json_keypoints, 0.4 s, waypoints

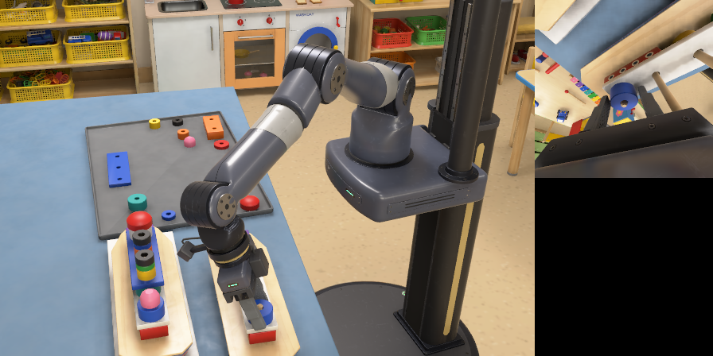R 515 426 98, -31 13 -94, -40 -92 1, 51. Base. Camera 794 1232 865, -29 -81 -51, -94 34 0
{"arm": {"points": [552.4, 410.3, 210.9, 528.7, 458.4, 97.9, 500.6, 393.7, 98.3]}, "base": [0.0, 0.0, 0.000]}

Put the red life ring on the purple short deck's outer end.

{"arm": {"points": [550.5, 402.0, 279.1, 527.3, 450.6, 166.2, 499.5, 385.8, 166.0]}, "base": [-0.1, 0.1, 0.000]}
